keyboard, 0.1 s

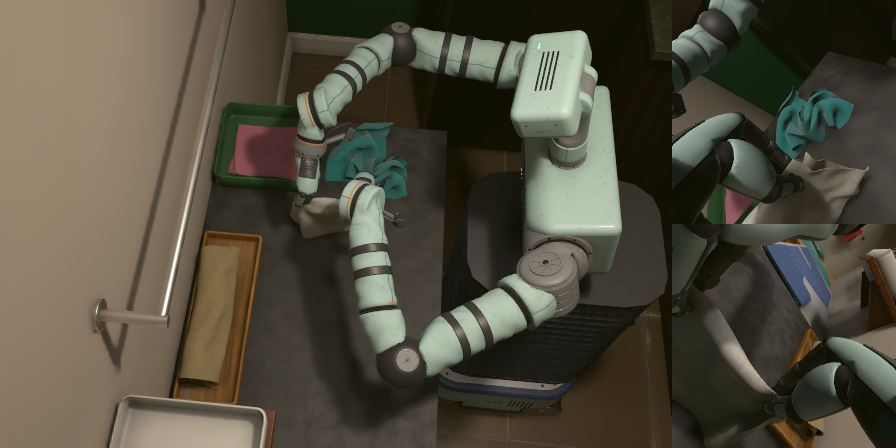R -45 1343 758, -17 99 -2, -9 -3 -100, 0, tips 13 29 105, 14 41 105, 2 39 105. L 72 1345 757, -8 100 4, -9 3 -100, 0, tips 11 -29 105, 14 -42 105, 3 -41 105. Base. Camera 1471, 1 89 46, 100 -2 0

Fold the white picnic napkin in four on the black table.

R> f4 s7 L> f4 s7 x1
